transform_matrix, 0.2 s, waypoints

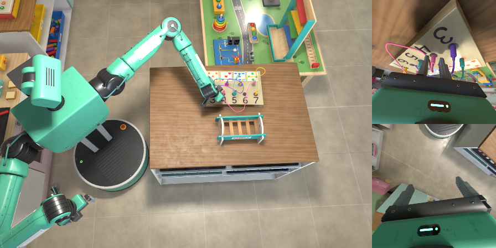R 458 -203 386, 0 0 -100, 0 100 0, 110. L 405 731 80, 6 53 -85, -99 11 0, 26. Base. Camera 770 72 1491, -24 25 -94, 69 72 1
right matrix: -1.000 0.000 -0.002 0.458 0.000 1.000 -0.001 -0.203 0.002 -0.001 -1.000 0.386; gripper: 0.110
left matrix: -0.098 -0.994 0.056 0.405 -0.840 0.112 0.531 0.731 -0.533 0.005 -0.846 0.080; gripper: 0.026
base: 0.000 0.000 0.000

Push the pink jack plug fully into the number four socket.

right matrix: -1.000 0.000 -0.001 0.458 0.000 1.000 0.000 -0.203 0.001 0.000 -1.000 0.386
left matrix: -0.098 -0.994 0.055 0.406 -0.840 0.112 0.531 0.737 -0.534 0.006 -0.846 0.079
base: 0.000 0.000 0.001
